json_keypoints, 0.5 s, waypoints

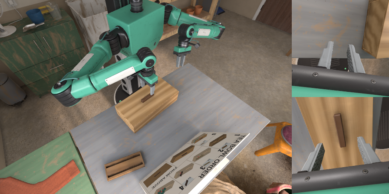R 405 -290 180, 0 1 -100, -99 10 0, 66. L 402 25 143, 17 -29 -94, -21 -94 25, 28. Base. Camera 772 -667 800, -43 42 -80, 73 69 -3
{"right": {"points": [405.1, -290.8, 299.8, 447.8, -294.3, 179.8, 362.4, -285.8, 179.8]}, "left": {"points": [381.0, 59.7, 255.5, 397.0, 2.1, 148.7, 407.0, 47.1, 136.6]}, "base": [0.0, 0.0, 0.000]}

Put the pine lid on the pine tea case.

{"right": {"points": [405.2, -291.1, 350.4, 449.8, -294.8, 230.3, 360.5, -285.8, 230.4]}, "left": {"points": [381.4, 59.8, 255.5, 397.1, 2.2, 148.7, 407.1, 47.2, 136.5]}}
